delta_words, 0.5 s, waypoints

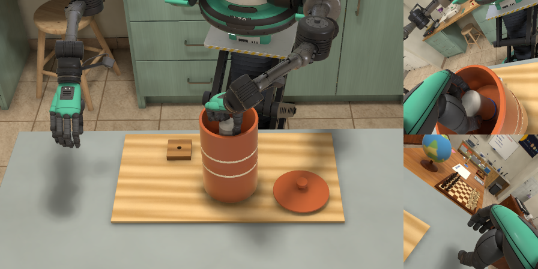R -373 1177 1261, -1 98 -21, -3 -21 -98, 50, tips 15 14 124, 21 79 125, 4 79 125, -12 80 121, -28 82 109. L 18 1164 1266, 0 100 1, 51 1 -86, 29, tips 14 -16 124, 15 -76 125, 6 -45 63, -10 -43 57, -22 -42 51. Base. Camera 1398, -3 68 73, 100 4 0

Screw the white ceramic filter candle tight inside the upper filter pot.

R right 1 away 1 close 1t500501500i500500500m500500500r500500500l500500501 L right 1 up 1 near 1 tipnear 1 ccw 20 open 4t500503500i500497500m500500499r500501500l500500501 B500500500
